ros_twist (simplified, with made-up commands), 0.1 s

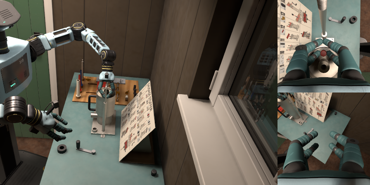R 534 -290 1147, 46 54 -71, 76 -64 0, 28, tips 19 -22 131, 19 22 131, -19 22 131, -19 -23 131. L 546 156 1019, 18 -48 -86, -95 -30 -3, 0, tips 19 5 131, 19 -9 131, -19 -16 131, -19 15 131. Base. Camera 918 -950 1870, -14 81 -57, 96 26 13

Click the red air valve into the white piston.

right_twist: {linear: {x: 0.000, y: 0.000, z: 0.000}, angular: {x: 0.00, y: 0.00, z: 0.00}}
right_gripper: {position: 0.029}
right_thumb: {thumb_x: 0.000, thumb_y: 0.000, thumb_z: 0.000}
right_index: {index_x: 0.000, index_y: 0.000, index_z: 0.000}
right_middle: {middle_x: 0.000, middle_y: 0.000, middle_z: 0.000}
right_ring: {ring_x: 0.000, ring_y: 0.000, ring_z: 0.000}
left_twist: {linear: {x: 0.000, y: 0.000, z: 0.000}, angular: {x: 0.00, y: 0.00, z: 0.00}}
left_gripper: {position: 0.006}
left_thumb: {thumb_x: 0.000, thumb_y: 0.024, thumb_z: 0.002}
left_index: {index_x: 0.000, index_y: -0.024, index_z: 0.001}
left_middle: {middle_x: 0.000, middle_y: -0.027, middle_z: 0.003}
left_ring: {ring_x: 0.000, ring_y: 0.026, ring_z: 0.003}
cmd_vel: {linear: {x: 0.000, y: 0.000}, angular: {z: 0.00}}
